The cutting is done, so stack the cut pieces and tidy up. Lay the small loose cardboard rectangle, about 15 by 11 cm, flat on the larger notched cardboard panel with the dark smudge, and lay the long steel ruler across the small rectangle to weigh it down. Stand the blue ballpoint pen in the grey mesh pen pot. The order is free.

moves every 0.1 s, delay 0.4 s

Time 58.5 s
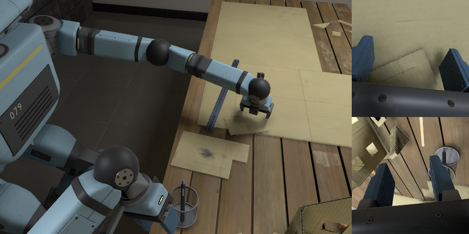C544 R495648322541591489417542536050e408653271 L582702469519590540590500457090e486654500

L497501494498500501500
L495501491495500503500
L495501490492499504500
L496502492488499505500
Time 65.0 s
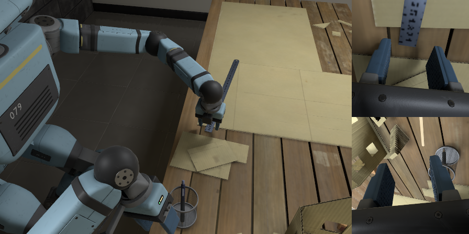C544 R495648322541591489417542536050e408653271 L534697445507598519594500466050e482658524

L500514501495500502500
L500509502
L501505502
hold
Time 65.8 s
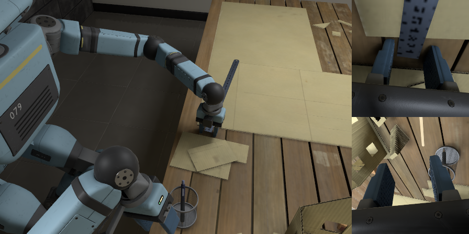C544 R495648322541591489417542536050e408653271 L534707445500600500594500466042e479666528

hold
hold
L500496500
L500491500
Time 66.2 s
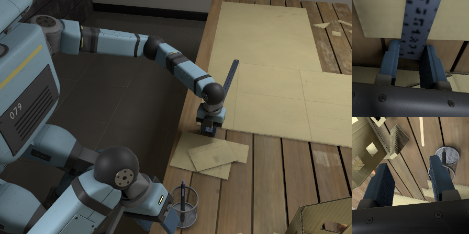C544 R495648322541591489417542536050e408653271 L534707445500600500594500466027e479666528

L500486501
L500482501
L500484500
L500489500
L500494500
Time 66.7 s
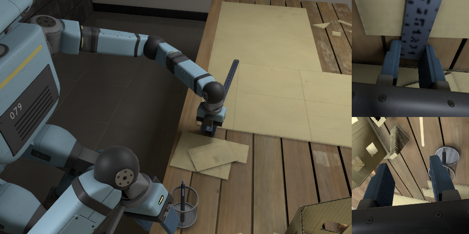C544 R495648322541591489417542536050e408653271 L534704445500600499594500466027e479665529

hold
L500500500502500500500
hold
hold
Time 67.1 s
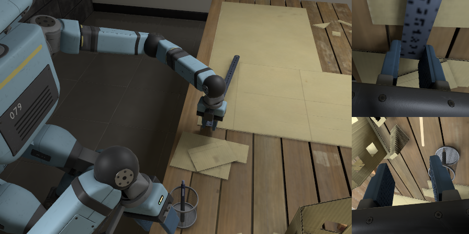C544 R495648322541591489417542536050e408653271 L534699445500600499594500466027e480663529

L496499500501502499500
L491499500501505499500
L485500500501509500500
L479500500501512500500
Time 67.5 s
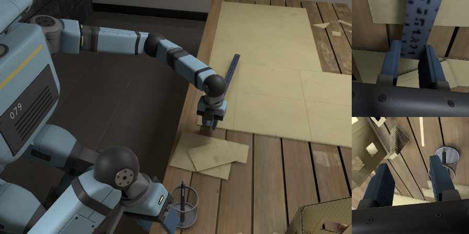C544 R495648322541591489417542536050e408653271 L534698445499600500594501466027e480663528

L474500500501514500500
L471500500501516500500
L471499501501517500500
L472499503500517500500
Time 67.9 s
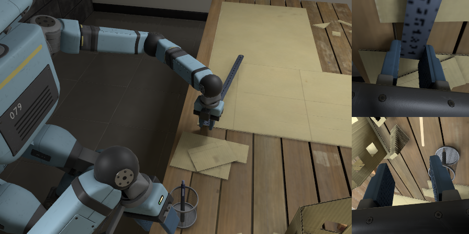C544 R495648322541591489417542536050e408653271 L530698445500600500591500458027e479663530

L473500505500517500500
L474500506501517500500
L476500507501518500500
L478500508501517500500
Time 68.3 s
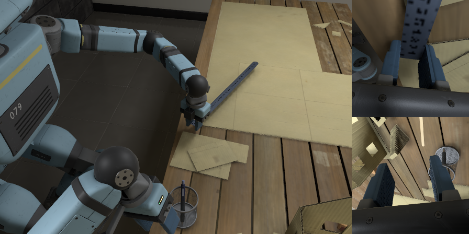C544 R495648322541591489417542536050e408653271 L518698445500600501578500437027e477664535

L479500510501517500500
L481499511501517500500
L483499511500517500500
L485499512500517500500
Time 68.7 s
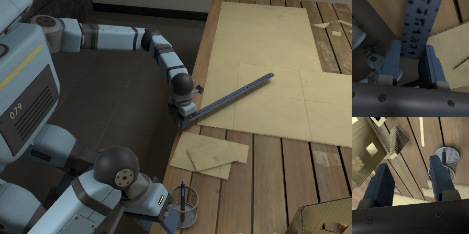C544 R495648322541591489417542536050e408653271 L506698447500600500557500418027e475664542

L487500513501517499500
L489500513501517499500
L490499513500517499500
L492499513500516499500
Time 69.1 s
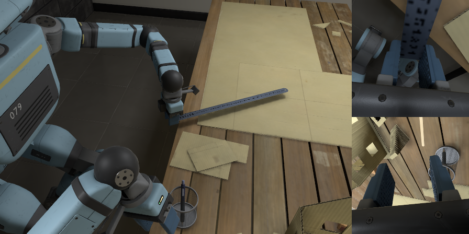C544 R495648322541591489417542536050e408653271 L497698452499600500530500405027e471663549

L495500514500516499500
L497500514500517500500
L499500513500517500500
L500499512500517499500
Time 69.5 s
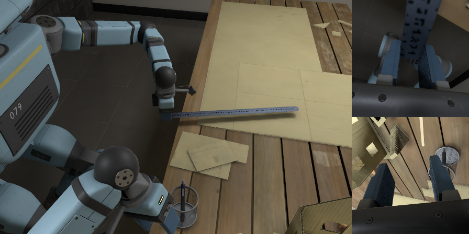C544 R495648322541591489417542536050e408653271 L492698458500600501503501400027e468661556

L502499513500516499500
L504499512500516499500
L507500511500517499500
L508500510499517499500
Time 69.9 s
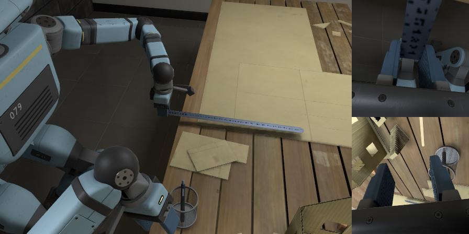C544 R495648322541591489417542536050e408653271 L490698463499600500479500402027e465660560

L510500509499517499500
L512499508500517499500e499493503
L513500507500516499500
L514500505499516499500
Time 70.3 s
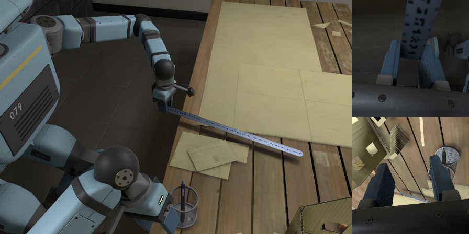C544 R495648322541591489417542536050e408653271 L492698469500600501453500412027e463658564

L515501504499517499500
L517502502500517499500
L517503501500516499500
L516505500499514499500
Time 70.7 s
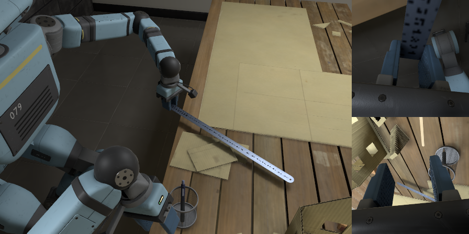C544 R495648322541591489417542536050e408653271 L498698473500600500429500430027e462656566

L513507500499511499500
L509510500499508499500
L505511500499504499500
L502510500
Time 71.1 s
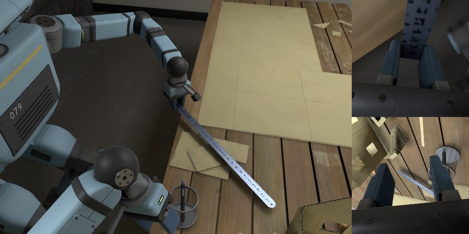C544 R495648322541591489417542536050e408653271 L505700474500600501413500451027e463656564

L501506499499500500500
L500504500500501500500
hold
hold
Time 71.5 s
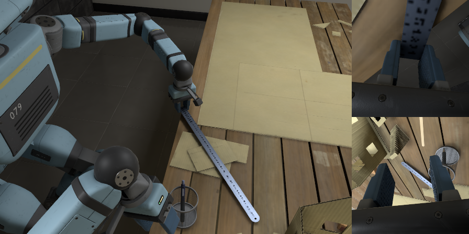C544 R495648322541591489417542536050e408653271 L509704474501600500408501460027e463657563

hold
L500501500501501501519
hold
L499500500
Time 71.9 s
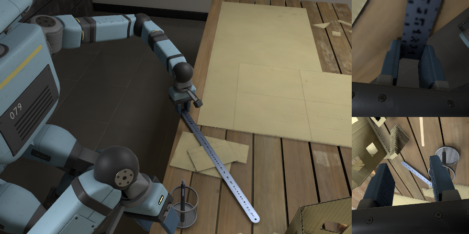C544 R495648322541591489417542536050e408653271 L509706474501600499408501460027e463658563

hold
hold
hold
hold
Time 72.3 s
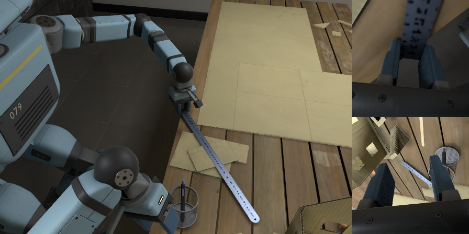C544 R495648322541591489417542536050e408653271 L509706474501600499408500461027e463658563

hold
L500498500
L500494500
L500488500500500500524
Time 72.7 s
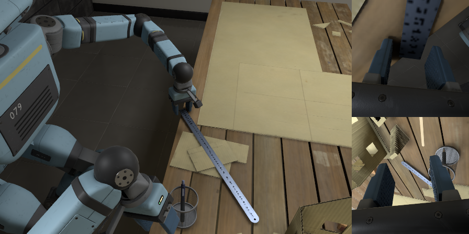C544 R495648322541591489417542536050e408653271 L508706474500600499408500461046e463658563

L501482500
L501474501500500498500
L501468502500500495500
L502464503499500491500
L504461504498500488500
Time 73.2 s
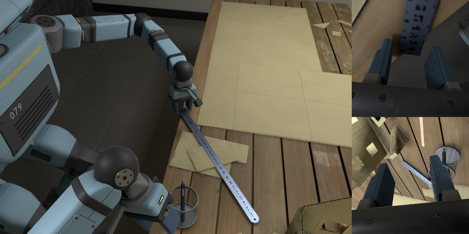C544 R495648322541591489417542536050e408653271 L508703474500600500408500461046e463657563

L505460506497500486500e492483513
L504459506497500484500e491481514
L504460506498500485500
L504465505498500487500
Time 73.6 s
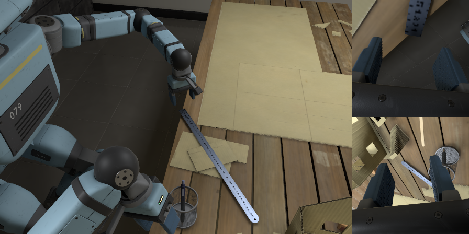C544 R495648322541591489417542536050e408653271 L509689474508600499408507461070e463652565

L503474503498500490500
L502482503499500493500
L502490502499500496500
L501496500
